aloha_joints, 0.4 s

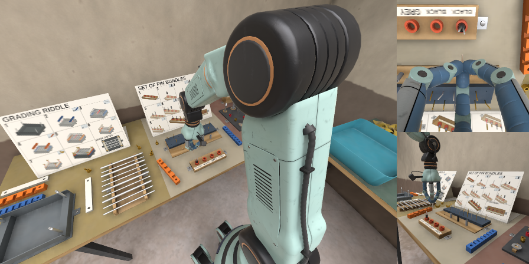R joints 12 8 116 3 46 -64, 388 -84 115, 1 1 -100, 64 77 1, 0, tips 0 -8 146, 6 4 147, -6 3 146. Torso joints 237. Base. Camera 38 160 638, 56 -44 -71, -62 -79 0
[0.215, 0.146, 2.018, 0.060, 0.804, -1.125, 0.00, 0.000, -0.008, 0.146, 0.006, 0.004, 0.147, -0.006, 0.003, 0.146, 0.237, 0.000, 0.000, 0.000]

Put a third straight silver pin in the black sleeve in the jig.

[0.218, 0.093, 2.099, 0.061, 0.785, -1.130, 0.00, 0.000, -0.003, 0.144, 0.000, 0.001, 0.143, 0.000, 0.000, 0.143, 0.237, 0.000, 0.000, 0.000]
